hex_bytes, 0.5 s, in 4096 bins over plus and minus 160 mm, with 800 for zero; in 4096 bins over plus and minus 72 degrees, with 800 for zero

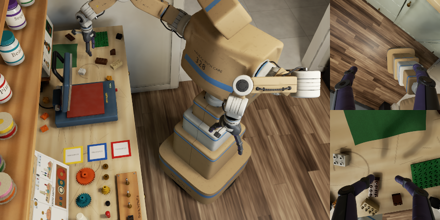R -397 1300 1390, 1 100 0, 11 0 99, 47, tips 0 -32 146, 0 31 147. L 257 1129 693, 0 100 0, -71 0 70, 126, tips 0 75 146, 0 -74 147. Base. Camera 1356, 1 80 60, 100 -1 0

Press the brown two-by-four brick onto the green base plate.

5926A5828802806858A078008008008008008007FF7FE800800800800000800800800800800800800800800
